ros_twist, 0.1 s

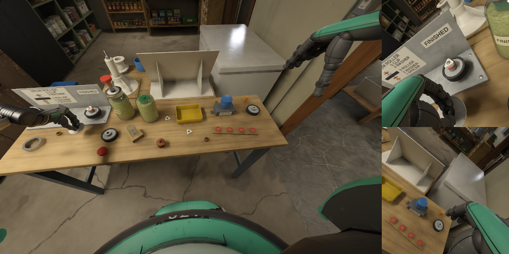R 376 -312 380, 0 0 -100, 100 0 0, 96, tips 15 -12 123, 21 106 124, 4 106 125, -13 107 122, -28 104 102. L 526 493 74, 0 0 -100, -97 -23 0, 14, tips 15 -32 125, 24 -60 126, 6 -62 126, -10 -42 57, -22 -42 51. Base. Camera 118 -8 557, 59 -7 -81, -10 -99 1

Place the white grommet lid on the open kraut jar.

right_twist: {linear: {x: 0.000, y: 0.000, z: 0.000}, angular: {x: 0.00, y: 0.00, z: 0.00}}
right_gripper: {position: 0.096}
right_thumb: {thumb_x: 0.000, thumb_y: 0.000, thumb_z: 0.000}
right_index: {index_x: 0.000, index_y: 0.000, index_z: 0.000}
right_middle: {middle_x: 0.000, middle_y: 0.000, middle_z: 0.000}
right_ring: {ring_x: 0.000, ring_y: 0.000, ring_z: 0.000}
right_little: {little_x: 0.000, little_y: 0.000, little_z: 0.000}
left_twist: {linear: {x: 0.022, y: -0.097, z: 0.202}, angular: {x: 0.02, y: -0.01, z: -0.27}}
left_gripper: {position: 0.000}
left_thumb: {thumb_x: 0.000, thumb_y: 0.000, thumb_z: 0.000}
left_index: {index_x: 0.000, index_y: 0.000, index_z: 0.000}
left_middle: {middle_x: 0.000, middle_y: 0.000, middle_z: 0.000}
left_ring: {ring_x: 0.000, ring_y: 0.000, ring_z: 0.000}
left_little: {little_x: 0.000, little_y: 0.000, little_z: 0.000}
cmd_vel: {linear: {x: 0.000, y: 0.000}, angular: {z: 0.00}}
